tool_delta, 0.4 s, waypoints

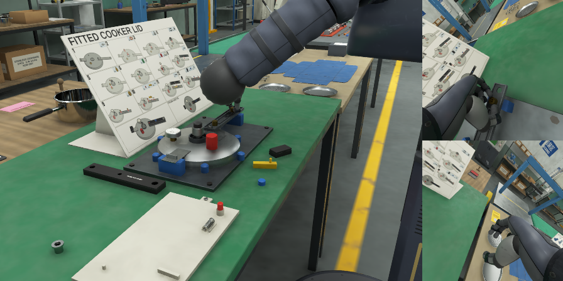R 375 145 1499, 0 100 0, -82 0 58, 40, tips 15 19 124, 24 75 125, 6 74 125, -10 40 66, -21 39 60. L 64 403 1175, 0 100 0, 34 0 -94, 10, tips 18 -29 107, 18 -65 108, 7 -44 74, -10 -40 66, -21 -40 59. Camera 457, 0 39 92, 100 1 0

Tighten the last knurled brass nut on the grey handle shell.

R500500500501501499501t500500500r500500499l500500500 L500500500500500404501t500500501i500500500m500500500r500500500l500500500
